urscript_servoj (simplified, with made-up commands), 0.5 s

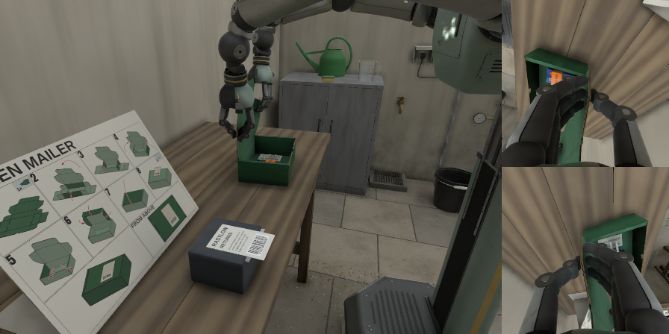R joints 103 21 -116 68 -63 25 -25, 669 -133 174, 4 21 -98, -97 25 1, 0, tips 0 -9 145, 23 5 146, 0 6 146, -23 8 147. L joints 105 22 -121 70 -59 27 -23, 666 152 174, 4 -20 -98, 97 25 -1, 0, tips 0 11 145, 23 -6 146, 0 -5 147, -23 -7 147. Torso joints 822. Base. Camera 441 958 460, 21 -88 -43, -97 -22 -1
right: servoj([1.7895, 0.3685, -2.0175, 1.1796, -1.1045, 0.4283, -0.4336])
right: rq_move(255)
right: set_thumb([0.000, -0.009, 0.145])
right: set_index([0.023, 0.005, 0.146])
right: set_middle([0.000, 0.006, 0.146])
right: set_ring([-0.023, 0.008, 0.147])
left: servoj([1.8391, 0.3920, -2.1125, 1.2261, -1.0379, 0.4727, -0.4033])
left: rq_move(255)
left: set_thumb([0.000, 0.011, 0.145])
left: set_index([0.023, -0.006, 0.146])
left: set_middle([0.000, -0.005, 0.147])
left: set_ring([-0.023, -0.007, 0.147])
set_torso([0.822])
set_base([0.000, 0.000, 0.0000])

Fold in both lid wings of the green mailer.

right: servoj([1.7657, 0.4607, -1.9172, 1.3716, -1.1107, 0.2294, 0.0139])
right: set_thumb([0.000, 0.008, 0.135])
right: set_index([0.023, -0.001, 0.143])
right: set_middle([0.000, -0.004, 0.142])
right: set_ring([-0.023, -0.003, 0.142])
left: servoj([1.8075, 0.4866, -1.9901, 1.4029, -1.0692, 0.2625, 0.0168])
left: set_thumb([0.000, -0.010, 0.135])
left: set_index([0.023, 0.001, 0.143])
left: set_middle([0.000, 0.007, 0.142])
left: set_ring([-0.023, 0.005, 0.142])
set_torso([0.823])
